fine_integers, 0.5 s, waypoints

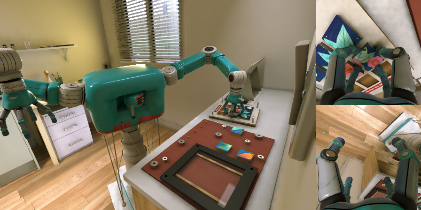R 272 -410 233, 0 0 -100, 0 100 0, 120, tips 0 -67 123, 66 0 123, 0 66 123, -66 0 123. L 359 516 33, 0 0 -100, 44 -90 0, 48, tips 0 30 123, 30 0 123, 0 -31 123, -31 0 123. Base. Camera 899 -249 472, -82 42 -38, 49 87 -8
27183,-40997,23285,7,-31404,-71,11997,0,-6691,12330,6641,0,12342,0,6646,12340,-6643,0,12341,35937,51603,3253,30572,7155,4,4772,0,3047,12308,3008,0,12306,0,-3065,12292,-3063,0,12306,0,0,0

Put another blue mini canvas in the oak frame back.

27216,-41001,23277,8,-31401,-73,12031,0,-6712,12296,6633,0,12352,0,6636,12351,-6635,0,12352,36130,51039,5995,30494,7409,-30,5449,0,3427,12307,3492,0,12294,0,-3502,12287,-3463,0,12299,0,3,-1
